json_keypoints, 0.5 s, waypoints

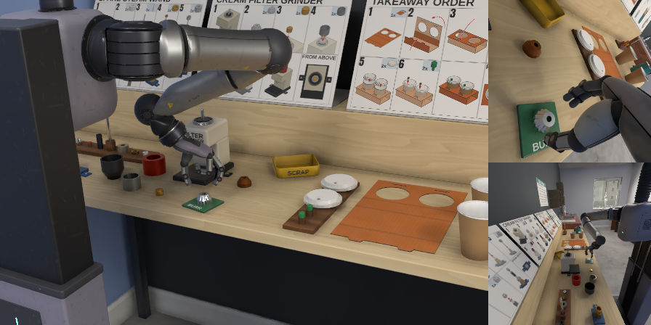R 296 -121 60, 0 0 -100, 50 -87 0, 48, tips 12 9 104, 20 70 105, 5 70 105, -8 34 55. Base. Camera -827 -889 603, 81 47 -35, 49 -87 -5
{"arm": {"points": [296.1, -121.0, 180.4, 279.3, -91.7, 60.2, 313.4, -150.9, 60.5], "thumb": [12.4, 9.3, 104.5], "index": [19.8, 70.0, 105.2], "middle": [5.5, 70.3, 105.0], "ring": [-8.2, 33.9, 55.0]}, "base": [0.0, 0.0, 0.000]}

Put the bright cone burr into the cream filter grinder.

{"arm": {"points": [298.5, -123.2, 136.8, 285.0, -99.6, 16.7, 312.4, -147.2, 16.8], "thumb": [12.5, 16.1, 104.5], "index": [19.9, 62.4, 105.2], "middle": [5.5, 63.0, 105.0], "ring": [-8.2, 33.8, 56.1]}, "base": [0.0, 0.1, 0.000]}
